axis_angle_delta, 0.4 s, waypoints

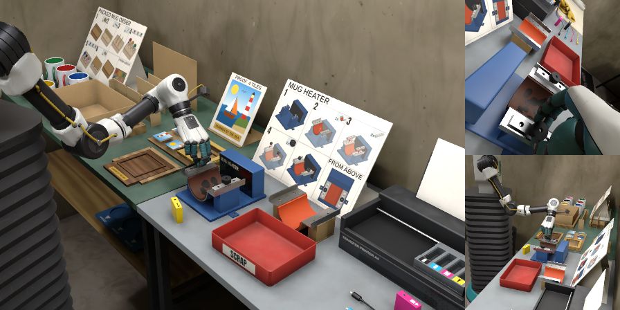R 453 -394 108, -1 0 -100, -35 -94 0, 19, tips 15 31 124, 24 64 125, 6 65 124, -10 40 59, -22 40 54. Base. Camera -768 -1303 952, 74 48 -48, 54 -84 0

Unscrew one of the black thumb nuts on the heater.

position: -0.1 -0.1 0.1; rotation: 0.00 -0.01 1.00 53.7; gripper: 0.4; thumb: 0.4 2.7 -1.1; index: -0.2 -1.4 -0.4; middle: 0.0 -1.2 -0.4; ring: 0.0 0.1 -0.2; little: 0.0 0.1 -0.2
base: 0.0 0.0 0.0
